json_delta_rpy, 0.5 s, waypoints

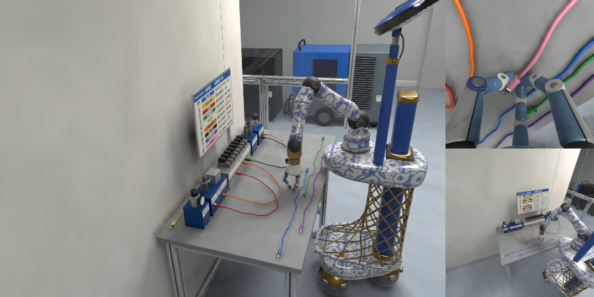R 346 293 834, 0 0 -100, -99 -12 0, 6, tips 0 -18 146, 7 5 145, -4 5 143. Base. Camera 29 1947 1928, 36 -82 -45, -93 -37 -7

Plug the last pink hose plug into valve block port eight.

{"arm": {"position": {"x": 22.4, "y": -3.8, "z": 52.2}, "rotation": {"roll": 0.0, "pitch": -0.1, "yaw": -9.2}, "grip": 0.10, "thumb": {"thumb_x": 0.0, "thumb_y": 24.3, "thumb_z": -13.9}, "index": {"index_x": -24.8, "index_y": -16.1, "index_z": -21.1}, "middle": {"middle_x": 21.5, "middle_y": -16.0, "middle_z": -19.0}}}
